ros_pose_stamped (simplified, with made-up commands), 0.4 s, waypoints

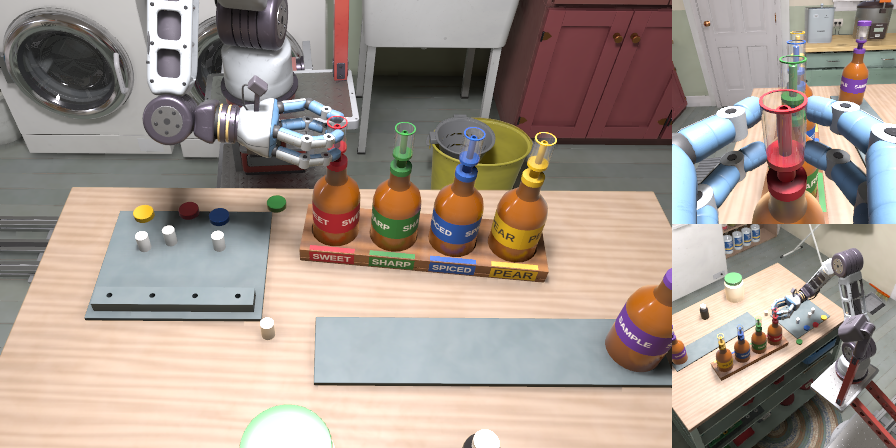R 719 135 247, 9 99 -12, 100 -9 -1, 25, tips 19 -20 146, 18 21 146, -18 21 146, -18 -20 146. Base. Camera 1485 74 862, -68 6 -73, 8 100 1
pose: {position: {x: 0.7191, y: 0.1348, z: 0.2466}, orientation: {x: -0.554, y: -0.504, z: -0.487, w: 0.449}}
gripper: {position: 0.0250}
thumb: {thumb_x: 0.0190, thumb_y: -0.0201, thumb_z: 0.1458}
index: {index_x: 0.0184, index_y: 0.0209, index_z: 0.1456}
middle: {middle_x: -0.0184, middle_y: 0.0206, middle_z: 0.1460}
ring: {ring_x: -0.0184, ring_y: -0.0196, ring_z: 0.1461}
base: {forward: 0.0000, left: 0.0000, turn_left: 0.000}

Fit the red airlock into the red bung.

pose: {position: {x: 0.7196, y: 0.1344, z: 0.2359}, orientation: {x: -0.556, y: -0.505, z: -0.485, w: 0.448}}
gripper: {position: 0.0100}
thumb: {thumb_x: 0.0189, thumb_y: -0.0080, thumb_z: 0.1413}
index: {index_x: 0.0184, index_y: 0.0025, index_z: 0.1386}
middle: {middle_x: -0.0184, middle_y: 0.0021, middle_z: 0.1385}
ring: {ring_x: -0.0184, ring_y: -0.0006, ring_z: 0.1385}
base: {forward: 0.0000, left: 0.0001, turn_left: 0.000}
